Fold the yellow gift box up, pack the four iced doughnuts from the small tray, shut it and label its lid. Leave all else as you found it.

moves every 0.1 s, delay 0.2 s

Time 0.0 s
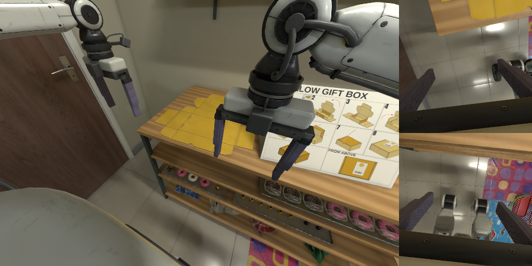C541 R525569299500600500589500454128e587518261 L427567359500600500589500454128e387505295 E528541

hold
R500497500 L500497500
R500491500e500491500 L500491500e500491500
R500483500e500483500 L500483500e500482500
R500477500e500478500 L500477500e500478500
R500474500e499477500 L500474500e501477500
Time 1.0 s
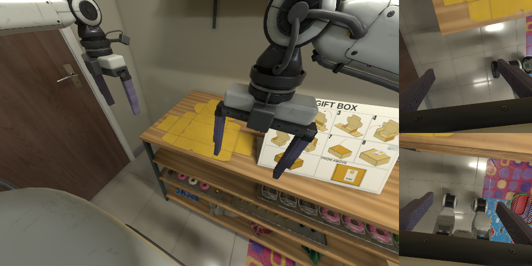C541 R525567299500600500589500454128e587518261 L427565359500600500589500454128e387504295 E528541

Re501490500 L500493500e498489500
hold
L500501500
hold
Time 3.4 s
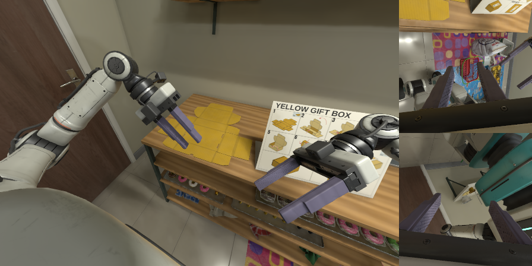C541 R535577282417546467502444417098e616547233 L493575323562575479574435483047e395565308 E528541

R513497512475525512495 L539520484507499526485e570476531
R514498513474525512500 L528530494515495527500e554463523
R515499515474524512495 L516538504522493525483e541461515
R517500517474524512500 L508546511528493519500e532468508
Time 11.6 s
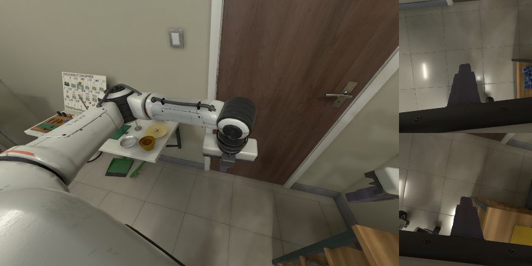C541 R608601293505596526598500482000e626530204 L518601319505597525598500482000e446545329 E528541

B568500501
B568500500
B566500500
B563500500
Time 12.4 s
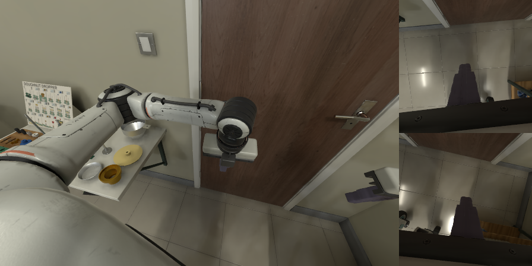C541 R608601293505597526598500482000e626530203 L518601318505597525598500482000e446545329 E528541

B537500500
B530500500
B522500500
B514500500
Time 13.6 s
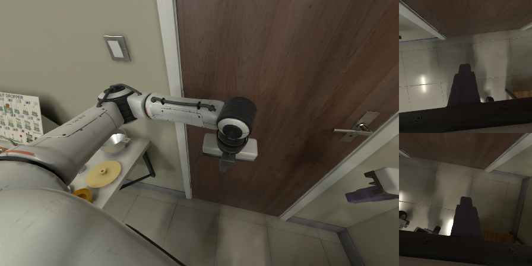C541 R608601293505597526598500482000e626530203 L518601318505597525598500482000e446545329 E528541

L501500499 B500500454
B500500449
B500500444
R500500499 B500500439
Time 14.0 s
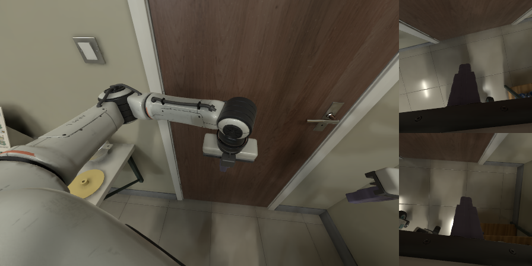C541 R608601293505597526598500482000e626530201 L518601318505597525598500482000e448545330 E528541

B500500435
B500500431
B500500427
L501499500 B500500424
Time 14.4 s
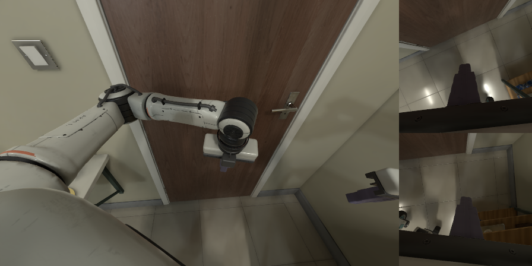C541 R608601292505597526598500482000e626530203 L518601318504597525598500482000e446545329 E528541

B500500422
B500500421
R501500499 B500500419
B500500418
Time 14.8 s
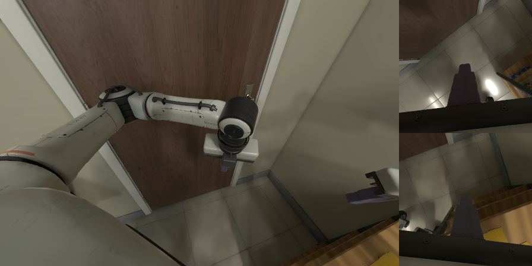C541 R608601292505596526598500482000e625530199 L519601318504597525598500482000e450545330 E528541

R500500500 B500500418
B500500418
B500500419
B500500420
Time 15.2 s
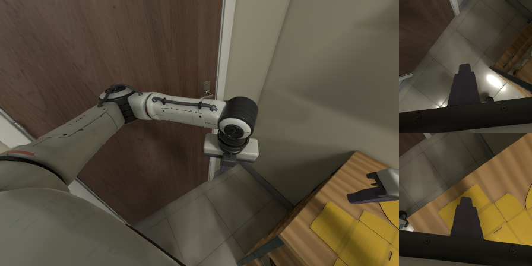C541 R608601292505596526598500482000e626531203 L519601318504597525598500482000e446545329 E528541

B500500422
B500500425
B500500428
B500500430
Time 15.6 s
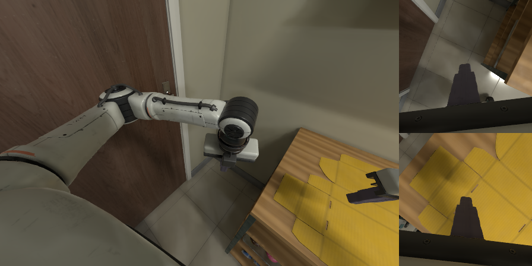C541 R608601292505596526598500482000e626531203 L519601318504597525598500482000e446545329 E528541

B500500434
B500500438
L499500500 B500500443
B500500448
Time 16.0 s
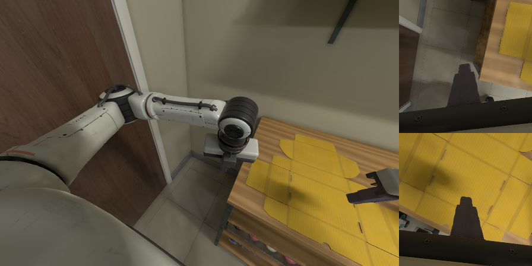C541 R608601292505596526598500482000e626531203 L519601318504597525598500482000e446545329 E528541

B500500454
R499500501 B500500459
B500500465
B500500471
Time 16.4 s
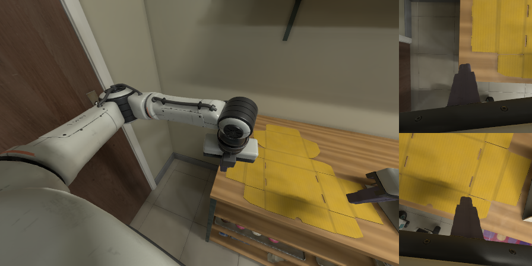C541 R608601292505596526598500482000e626531201 L518601318504597525598500482000e448545330 E528541

B500500477
B500500484
R500500501 L499500501 B500500490
hold
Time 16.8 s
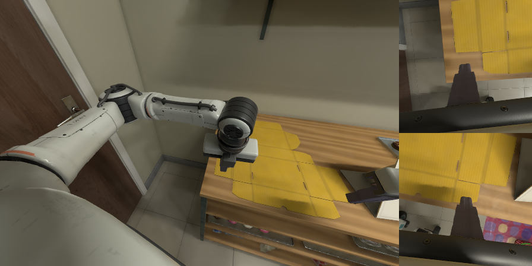C541 R608601293505596526598500482000e626531203 L518601318504597525598500482000e446545329 E528541

hold
R502503501 L501503500
R514518505497501501500 L504518500497501501500
R527535509493501501500 L509535500493501501500
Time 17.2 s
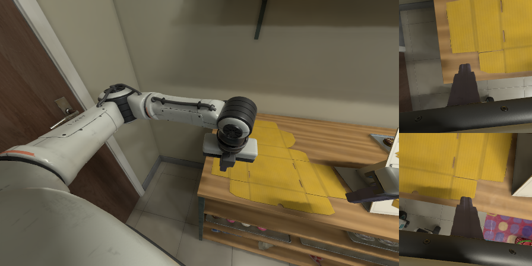C541 R608601293505597526598500482000e626530203 L518601319505597525598500482000e446545329 E528541

R533543511492501501500 L511543501492501501500
R530540510493501501500 L509540501493502501500
R518524506496501501500 L505523499496501501500
R507507502 L502507499
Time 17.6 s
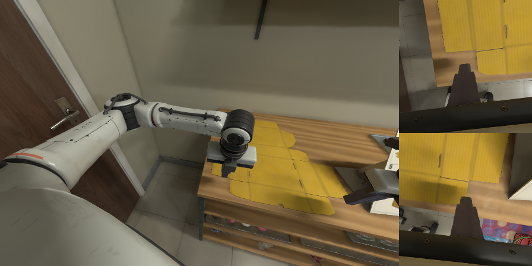C541 R618614296503598517598500480000e625535211 L521614319503598517598500481000e447552328 E528541

R501499500
hold
R500502500 L500502500
R499515500 L501515500
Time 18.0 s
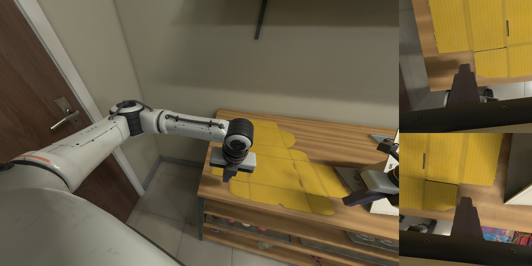C541 R623620298502599514598501479000e624537215 L523620319502599514598500480000e448555328 E528541

R498528500e499506506 L501527500
R498526501e498506506 L502526500e501508498
R498516502 L503517500e502505498
R494508501 L507507498e506504498
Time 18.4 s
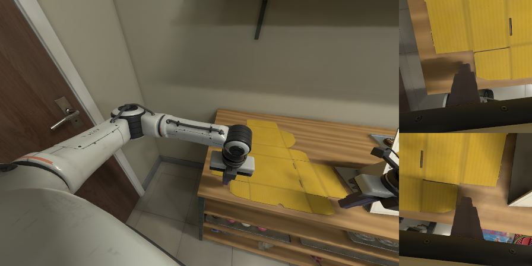C541 R622626298502599514598500480000e624539216 L523626319502599514598500480000e448558327 E528541

R491503501 L509503497e508502499
R491502502 L509503497
R494500502 L508500498
R496493501 L507493498
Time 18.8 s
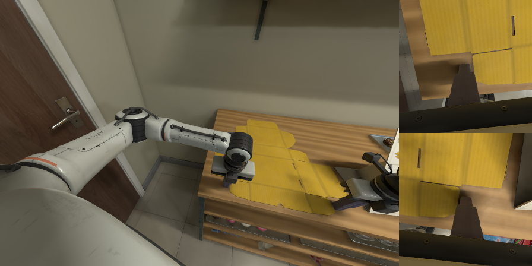C541 R621630298504599514598499479000e624540218 L525630319501599514598501480000e451559327 E528541

R496484501 L506484499
R491477502 L508476498
R486475503 L511474497
R483477504 L515476497
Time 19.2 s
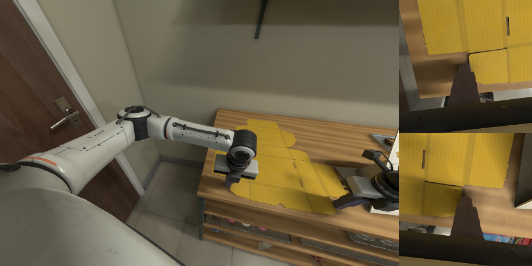C541 R620627298504599514598499479000e623539217 L526627318501599514598502480000e452558326 E528541

R484482504 L514482497499500498500
R500496500501499505500 L499496500499500494500
R517512497502499509500 L482512504499501491500
R520528496502500510500e502513491 L480527505498500490500
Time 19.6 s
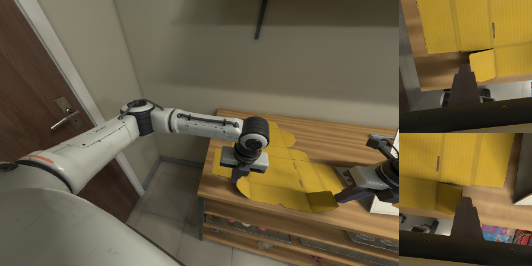C541 R616618299504599514598499479000e624535218 L530618317502599514598501480000e457554327 E528541

R512535497503501512500 L489535502497500488500e459519495
R499525499504500519500 L501525499496500481500e455516492
R490507502505500525500 L510507498494500474500
R488497503506500529500 L513497498493500471500
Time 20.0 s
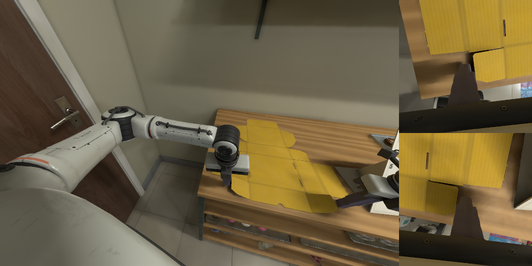C541 R621625298491598516597512480000e624541215 L525625318515598511597488480000e439560326 E528541

R489495503507500529500 L512495498494500471500
R488490503506500521500 L513490497496500478500
R484485504503500511500 L516484496498500488500
R482483504500500500500 L519483497500500499500
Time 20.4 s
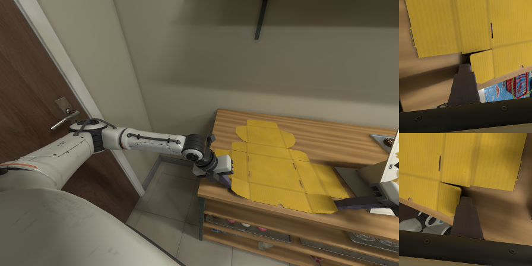C541 R617628299450583525582555483000e623551216 L529629317555583502582446483000e416566319 E528541

R481484504498500492500 L520484497501500508500
R481486504497500488500 L520485496502500512500
R480488505497500488500 L520487496503500512500
R478490505498500489500 L521490496503500511500e547488511
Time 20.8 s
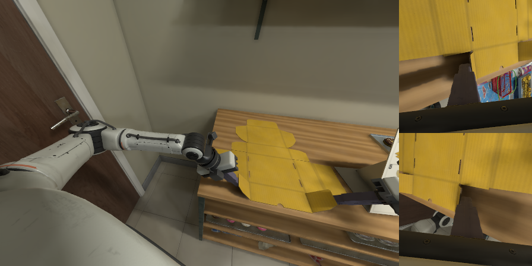C541 R610622300445579526578560484000e624549214 L535623316561579501578440484000e421567321 E528541

R477493505499500491500e500487504 L523494495502500509500e545489507
R476500505499500495500e499491507 L525500494501500506500
R475507505499500498500 L525507494501500503500
R477513505499500496500 L523513495501500504500
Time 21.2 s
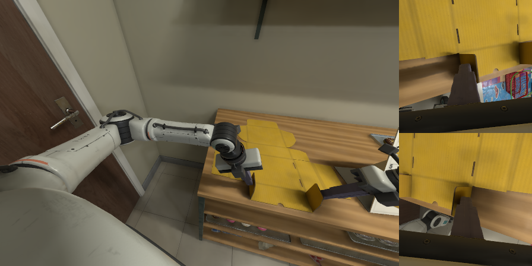C541 R601617302460589523588544482000e624542213 L544617314546588504587455481000e442562326 E528541

R480517504498500493500 L520517496502500507500
R484520503498500490500 L516519497503500510500
R488521502498500488500 L512521498503500512500
R494513501498500492500 L506513499502500508500
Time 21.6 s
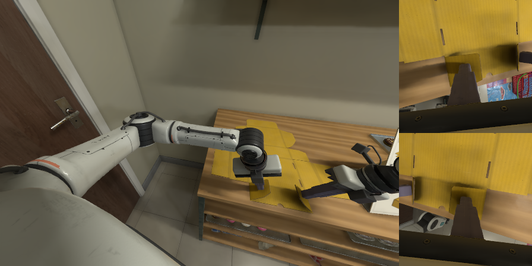C541 R590622305469593521591535481000e623542219 L556622312537593506591464481000e457563324 E528541

R499501501 L500501500500500501500
R509484499501500504500 L491484502499500496500
R518470497503500506514 L482470504501499494514
R520470496511502498500 L481470505511498497500
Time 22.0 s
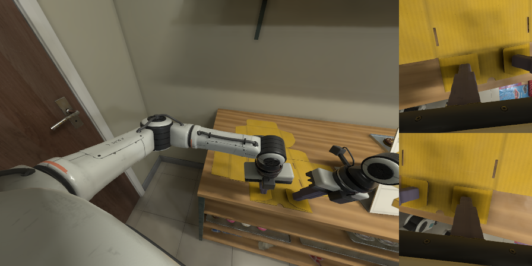C541 R587627305480596518595524480000e621542224 L559627311526596509595476480000e467562321 E528541

R517478498519504490530e510489459 L485478505521496501530e507481503
R515481499523505486500 L488481504527495504500e522479499
R513481499524505485526 L489481504528495505516
R512481499524504485500 L489481505528495505500
